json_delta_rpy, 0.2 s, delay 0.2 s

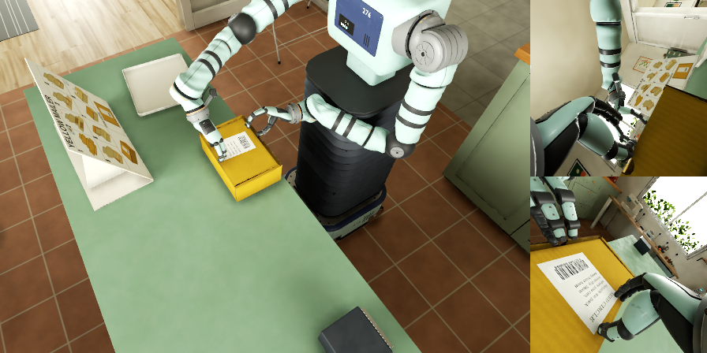R 571 2 908, 0 1 -100, -5 100 1, 49, tips 14 9 104, 18 69 106, 4 73 106. L 435 0 919, 86 4 -51, -49 29 -82, 39, tips 12 -18 103, 17 -69 105, 4 -69 105. Base. Camera 802 668 1775, -29 -48 -83, -85 53 -1

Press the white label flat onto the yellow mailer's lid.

{"right": {"grip": 0.62, "middle": {"middle_x": 0.2, "middle_y": -1.9, "middle_z": -0.1}}, "left": {"position": {"x": -6.1, "y": 2.0, "z": -5.5}, "rotation": {"roll": 10.5, "pitch": 2.1, "yaw": -8.6}, "grip": 0.87, "thumb": {"thumb_x": 0.3, "thumb_y": 3.5, "thumb_z": -0.5}}}
